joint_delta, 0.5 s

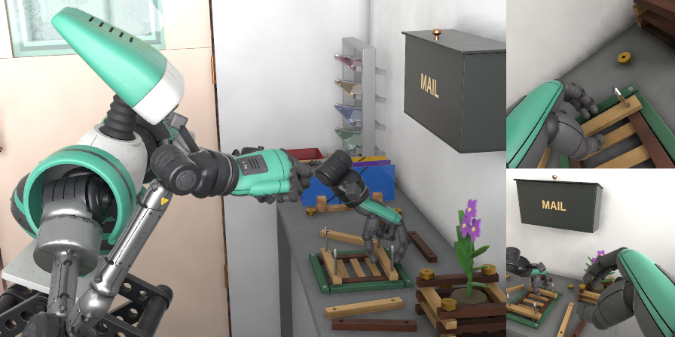R joints 30 58 37 123 101 -75 24, 481 -290 290, 24 66 -71, 90 13 42, 32, tips 15 23 124, 24 70 125, 6 70 125, -10 40 66, -21 39 60. L joints 88 19 -64 86 35 -87 66, 671 22 32, 0 -8 -100, -99 -16 2, 31, tips 15 -24 124, 24 -70 126, 6 -70 125, -10 -41 61, -22 -39 57. Torso joints 92. Base. Camera 552 -1305 641, -11 95 -29, 99 10 -4

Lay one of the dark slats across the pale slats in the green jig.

R500500500500500500500499t500500500i500499500m500500500l500500500 L537522530425525517406501t500500500i500501500m500500500r500500504l500500502
